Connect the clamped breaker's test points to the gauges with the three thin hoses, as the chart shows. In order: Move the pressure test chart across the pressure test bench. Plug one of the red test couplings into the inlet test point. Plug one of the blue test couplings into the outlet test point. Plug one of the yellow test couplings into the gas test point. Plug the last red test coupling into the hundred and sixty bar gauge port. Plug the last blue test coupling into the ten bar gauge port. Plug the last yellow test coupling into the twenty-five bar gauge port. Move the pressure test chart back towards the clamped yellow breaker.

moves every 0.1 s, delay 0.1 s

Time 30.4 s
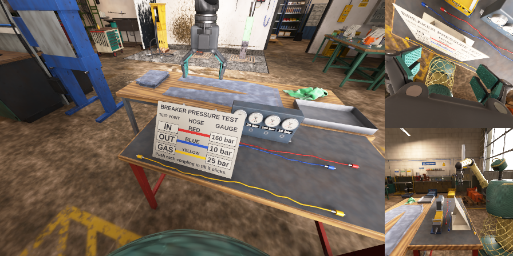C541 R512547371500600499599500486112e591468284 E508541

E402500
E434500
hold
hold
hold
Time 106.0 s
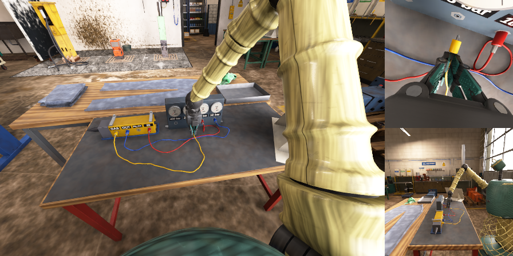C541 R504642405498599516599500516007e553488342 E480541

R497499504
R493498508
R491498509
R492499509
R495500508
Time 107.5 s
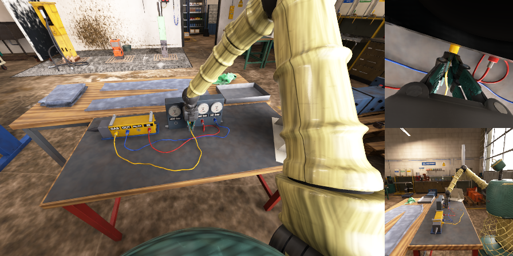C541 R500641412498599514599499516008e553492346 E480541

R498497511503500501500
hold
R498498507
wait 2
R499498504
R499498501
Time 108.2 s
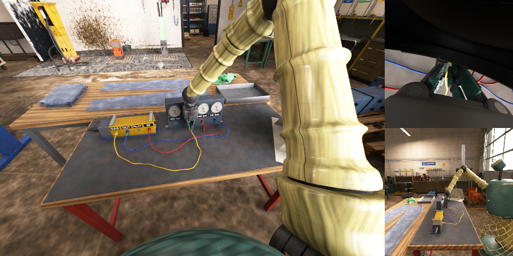C541 R499640414498599514599500516007e553492347 E480541

R500498498e500497497
R500498496e501497497
Re499497497
hold
R500497496
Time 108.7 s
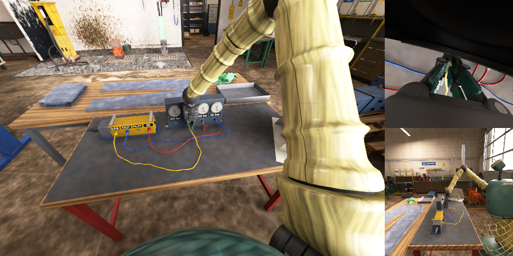C541 R499640413497599516599500516007e553491345 E480541

hold
R500498496500500500518
R500498497
R500496500
R501490497
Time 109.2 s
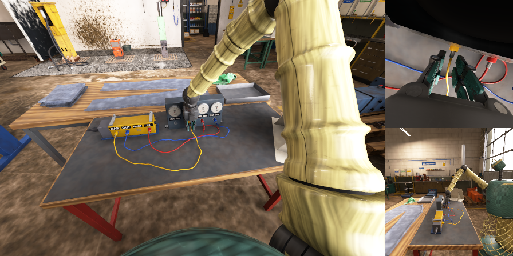C541 R499639413497599516599500516026e554491345 E480541

R504480492
R514472490500501499500
R525470491500502497503
R536473494499504496500
R545476498498506495503e525486481
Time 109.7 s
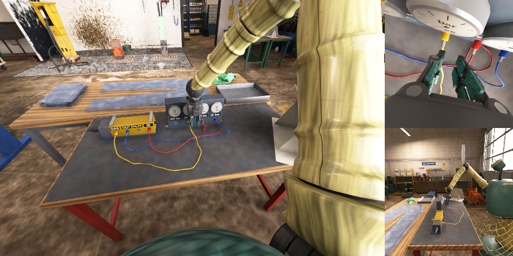C541 R507627409500599516599497514029e559483337 E480541

R549478499498506494500e526488482
R550478499499506494500e522488482
R550477498499506494500e520487481
R549477498498506494503e519489481
R549478498498506494500e517491481
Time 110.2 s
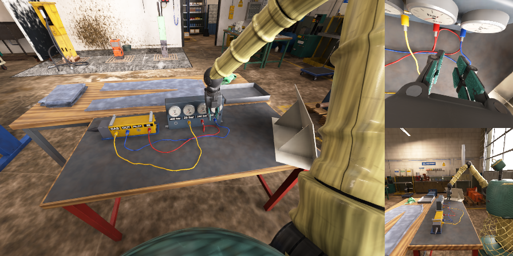C541 R534615408511599513599488503034e573476326 E480541

R550478499498506493500e516491482
R550477499498506493500
R550477498498506494504
R550477498498506494500
R549477499498506494500e513495485
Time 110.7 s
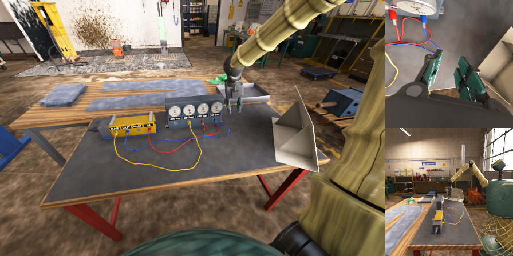C541 R561602407522597508597478493038e583471316 E480541

R549478499497506494500e513497486
R550478498497506494504e510497487
R550477499498506494500e509496488
R549476499498506494500e508496490
R549477498497506494500e507498492
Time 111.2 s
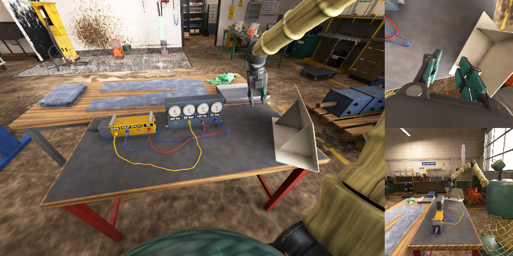C541 R588590406532595501594469483042e590469307 E480541

R549478498497506494504e506499493
R550477499497506494500e505500494
R550476498497506494500e505500496
R550477498497506494500e505501498
R549482498497505494503e502501502
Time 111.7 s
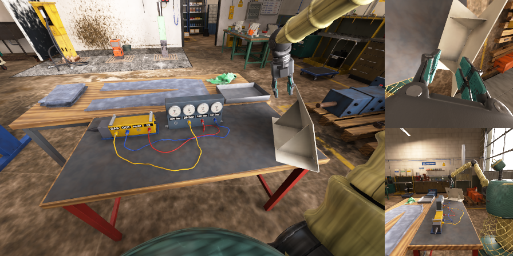C541 R615577405540591492588460475046e595468303 E480541

R546496496497505494500e488500510
R540510495497505495500e486502515
R526517495497504496500e493506515
R516516496498503497500e497506512
R507510498e498503507
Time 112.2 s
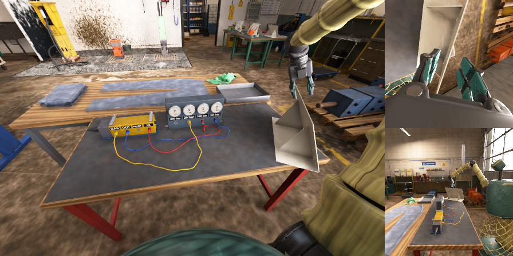C541 R636579402545588483582452470049e594469307 E480541

hold
R499499499
hold
hold
hold
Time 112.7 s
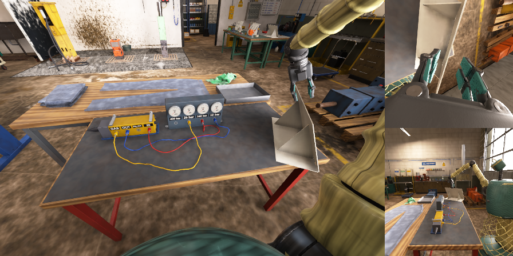C541 R637581402546587483582451470049e594470309 E480541

R503508499500500499496
R507516498500500499484
R511522497
R512523496500500500492e509507506
R510520495e509507505
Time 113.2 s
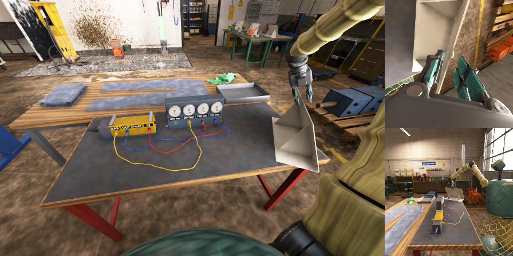C541 R640587401547587482581450470033e594472311 E480541

R508515496e506505504
R503507498
hold
hold
R500499500500500500474
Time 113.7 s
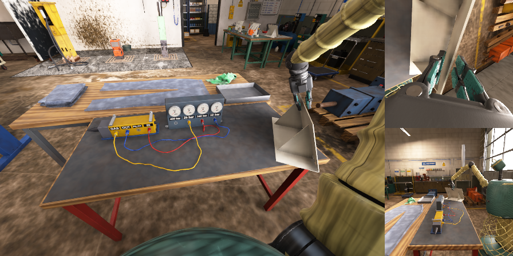C541 R643594400547587482581450470026e597474313 E480541

hold
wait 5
R499499499
hold
hold
hold
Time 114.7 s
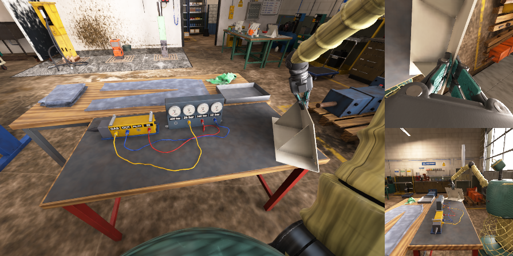C541 R643594400547587482581450470003e597474313 E480541

R499488499
R498476499
R492467497e480485489
R485465495e470483490
R471472494501503498500e470484491
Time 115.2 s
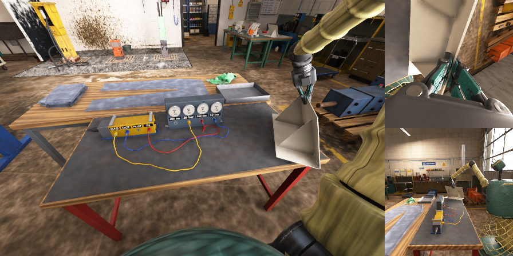C541 R641584399546587482582451470003e593471310 E480541

R460482490500506499500
R454491488499507499500
R451497488500507499500e469491497
R448499488500507499500
R448499487500507500500
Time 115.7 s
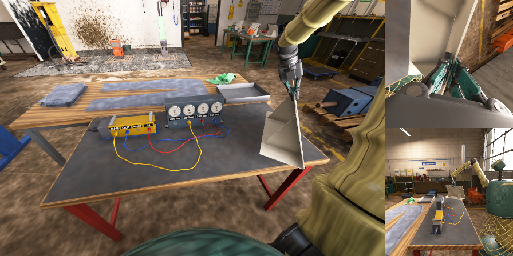C541 R619578394545587478577450460003e578464306 E480541

R448499487500507500500e471494497
R449499487499507500500e473495497
R449500487499508500500e472496497
R449500488500508500500e470496496
R449499487500507500500e470496495
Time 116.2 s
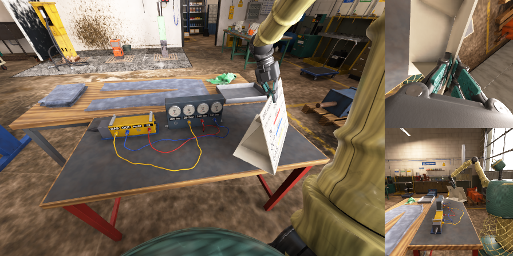C541 R591578387541587471571450450003e561460304 E480541

R449499487500507500500e471497495
R449499487500507499500e471498496
R449500488499507499500
R448500488499507500500
R448500487500508500500
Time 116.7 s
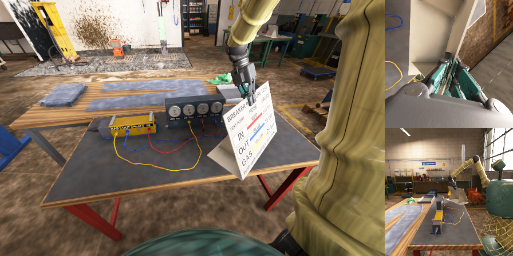C541 R563578380536587466563450441003e545459301 E480541

R449499487500508500500e473501493
R449499487500507500500e475501494
R449499488500507500500e474502494
R449499488500507500500e473503494
R449499487500507499500e473503494
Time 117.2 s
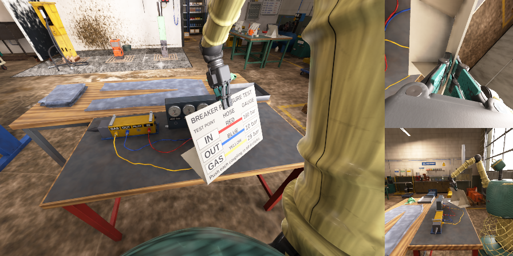C541 R535578374531587461554450432003e530459297 E480541

R449499487500507499500e477503495
R449500488499508500500e484503498
R449500488499508501500e483504497
R449500488500507500500e478504495
R449499487500507500500
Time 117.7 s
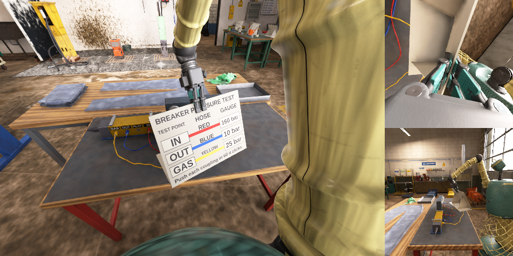C541 R507578367525587457543450425003e518461294 E480541

R448499487500507500500e483505497
R449500488500507500500e497504505
R450499488499508500500e501503509
R450499487499508501500e502503511
R449499488500507501500e500505511
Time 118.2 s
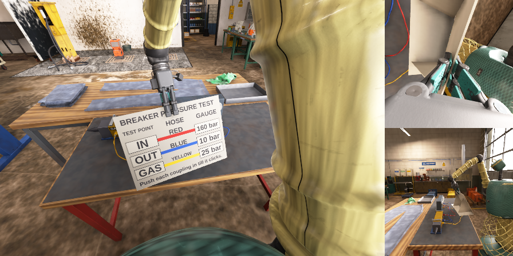C541 R479578360519587454532450420003e511463294 E480541

R448499488500508500500e493506508
R448499488499508500500e495507512
R449499487499507501500e495508513
R450500489499507501500e498509516
R452502491500507501500e492510515
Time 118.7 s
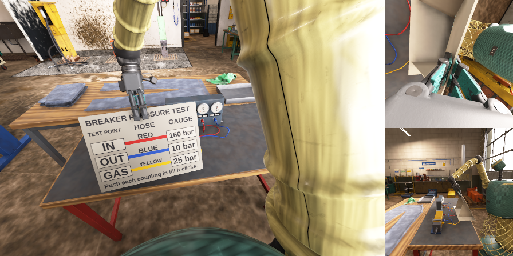C541 R454578354514587452522450416003e508466299 E480541

R460508501500506501500
R471515510
R484519517499501500500
R493519519
R497517518
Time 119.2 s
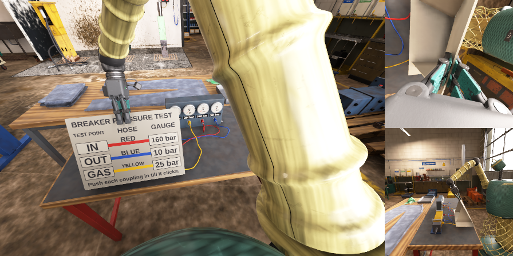C541 R435585357509587451515450415003e501474307 E480541

R498515515
R498513509
R499510503
R501505499
hold
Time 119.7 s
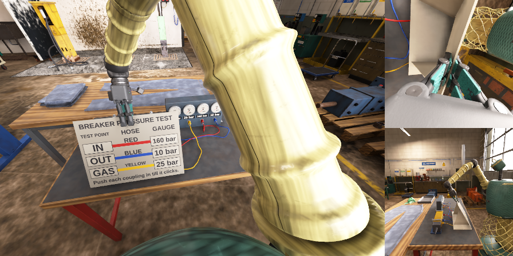C541 R434592363509587451515450415003e497480314 E480541

hold
hold
R500501500500500501524
R500498500
R500489505
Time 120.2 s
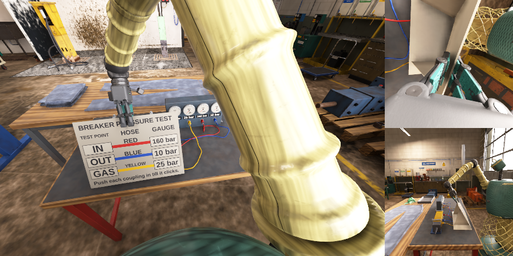C541 R434593363509587451515450415019e497480314 E480541

R499479510
R497472514
R497468514500500500511
R499463503e509492494
R502460489500500500513e512484485
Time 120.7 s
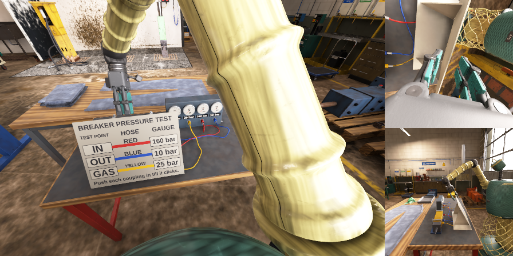C541 R433581368509587451515450415041e499479314 E480541

R505461477e512480477
R504465473500500500508e512480474
R503474478
R503482485
R501491493
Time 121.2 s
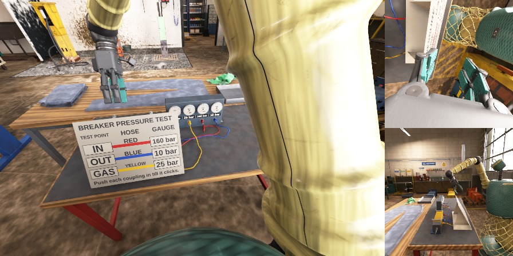C541 R435561358509587451515451414061e505469302 E480541

hold
hold
R500501500
hold
hold
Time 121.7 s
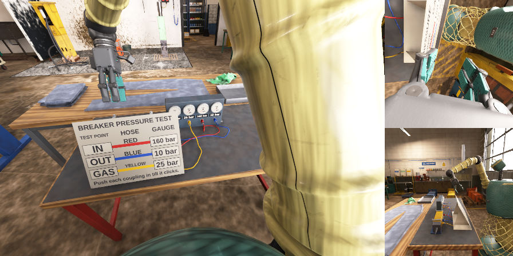C541 R435560356509587451515450415061e506468300 E480541

hold
R500500499
hold
hold
R500500500
hold
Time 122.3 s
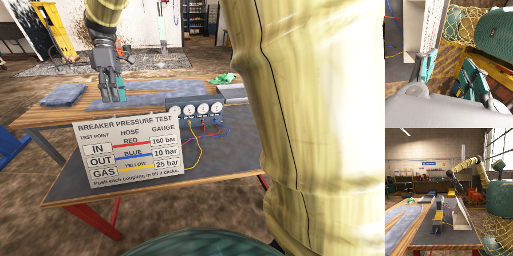C541 R435560356509587451515450415061e506468300 E480541

hold
hold
hold
hold
hold
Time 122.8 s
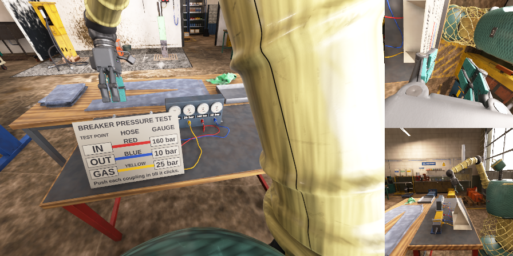C541 R435560356509587451515450415061e506468300 E480541

done
